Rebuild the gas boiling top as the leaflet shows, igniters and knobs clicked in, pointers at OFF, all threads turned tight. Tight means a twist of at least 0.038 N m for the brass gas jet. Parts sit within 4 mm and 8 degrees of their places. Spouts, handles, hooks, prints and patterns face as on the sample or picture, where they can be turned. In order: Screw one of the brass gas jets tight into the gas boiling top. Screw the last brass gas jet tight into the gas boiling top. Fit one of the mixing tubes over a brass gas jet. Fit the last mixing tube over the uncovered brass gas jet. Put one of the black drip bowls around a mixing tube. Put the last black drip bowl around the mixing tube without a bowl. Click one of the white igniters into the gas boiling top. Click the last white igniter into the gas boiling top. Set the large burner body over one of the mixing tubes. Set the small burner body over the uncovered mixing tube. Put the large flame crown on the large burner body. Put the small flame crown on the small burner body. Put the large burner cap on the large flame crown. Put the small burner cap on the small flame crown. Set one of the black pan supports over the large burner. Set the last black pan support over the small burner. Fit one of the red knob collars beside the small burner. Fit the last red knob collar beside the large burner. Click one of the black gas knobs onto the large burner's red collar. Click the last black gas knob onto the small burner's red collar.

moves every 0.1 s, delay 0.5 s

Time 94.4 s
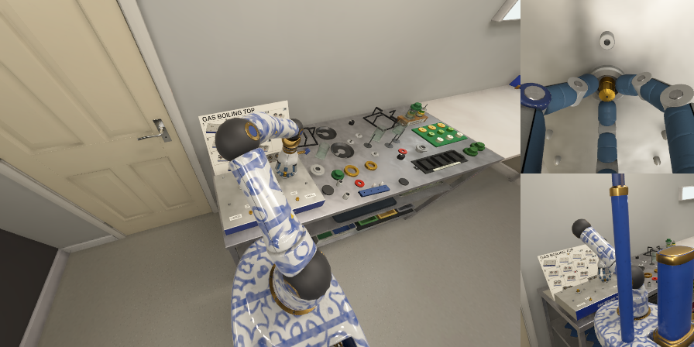C551 R523663381499600501479501402020t500482646i515509646m485509646e482565320

R500499500500456500500
R500500500500456500500
R501500500500456500500e511493498
R500499500500456500500
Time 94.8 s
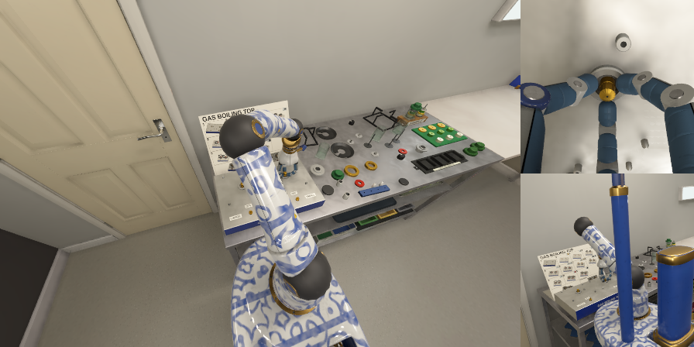C551 R523663381499600501516501401021t500482646i516509646m484509646e485562320

R499499500500461500500
R500500499500470500500
R500500500500481500500
hold
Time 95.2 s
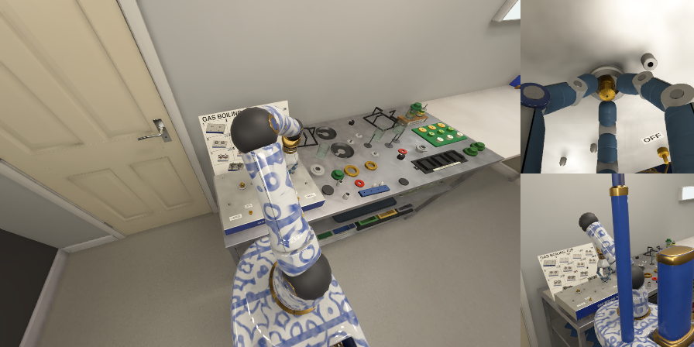C551 R523663381499600500574501433021t500482646i516509646m484509646e492558319

hold
hold
Rt500504500i496498500m504498500
hold
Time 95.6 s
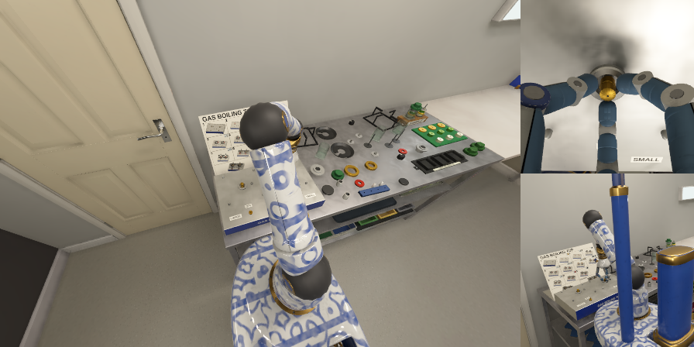C551 R523663380500600500599500485021t500482646i516509646m484510646e496555318

Rt500504500i496498500m504497500
Rt500504500i496498500m504497500
Rt500504500i498499500m504497500
Rt500502499i496498498m504498498
Rt500508495i488493493m511493493
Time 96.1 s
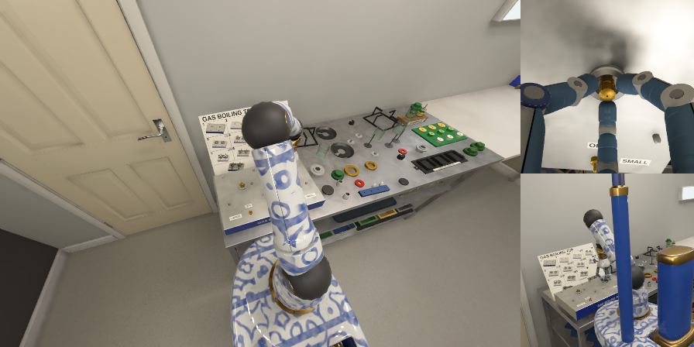C551 R523663381500600500600500491019t500482646i515509646m485509646e497555318

Rt500514492i481489488m518490488
R500500500500505500500t500515492i480489487m519489487
R500499500501514500500i481489487
R500499500501525500500
R500499500500536500500
